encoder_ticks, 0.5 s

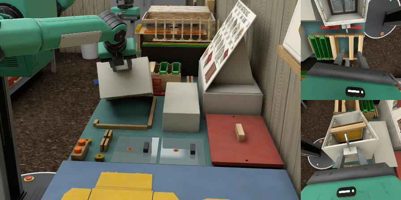R joints 111 70 -110 125 -56 53 -55, 462 -194 985, 3 67 -74, 99 9 12, 40. L joints 126 46 -113 129 -68 77 -25, 424 171 1003, 1 -2 -100, -98 18 -1, 42. Torso joints 553. Base. Camera 652 -1400 1344, -8 93 -36, 100 8 0
3314,2841,800,3470,1409,2647,1426,40,3486,2567,759,3512,1272,2925,1764,42,553,0,0,2048

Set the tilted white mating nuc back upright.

3272,2888,790,3470,1432,2615,1387,28,3420,2630,663,3548,1135,2870,1861,42,554,0,0,2048
